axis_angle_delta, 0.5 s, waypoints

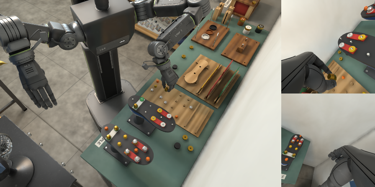R 434 -368 476, 0 0 -100, 100 0 0, 81, tips 13 -10 103, 18 89 104, 3 90 105, -11 90 102, -24 88 86. L 489 93 225, 0 0 -100, -98 -19 0, 6, tips 13 -25 105, 13 -51 106, 5 -37 56, -8 -35 50, -18 -34 45. Base. Camera 891 -315 1015, -47 30 -83, 52 85 2

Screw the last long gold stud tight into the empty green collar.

right position: 0.0 -0.1 0.0; rotation: 0.95 0.27 0.14 0.1
left position: -1.6 -8.0 1.2; rotation: 0.01 0.00 1.00 33.3; gripper: 0.0; thumb: 0.0 -0.8 -0.2; index: 0.1 0.8 -0.3; middle: 0.0 0.0 0.1; ring: 0.0 0.1 0.1; little: 0.0 0.0 0.0
base: 0.0 0.0 0.0
